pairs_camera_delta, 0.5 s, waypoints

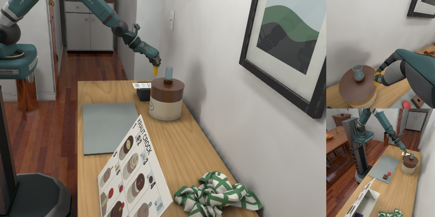R -34 -212 1443, 27 54 80, 80 34 -50, 1, tips 15 35 124, 16 58 126, 6 44 70. Base. Camera 775, 8 -89 -46

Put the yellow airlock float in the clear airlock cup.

position x=+66 y=-50 z=+38 rotation rx=+0.6 ry=-3.6 rz=-2.2 grip=-1 thumb thumb_x=+1 thumb_y=+3 thumb_z=+0 index index_x=+0 index_y=-3 index_z=-1 middle middle_x=+0 middle_y=+0 middle_z=+0 | base forward=+0 left=+0 turn_left=+0.0
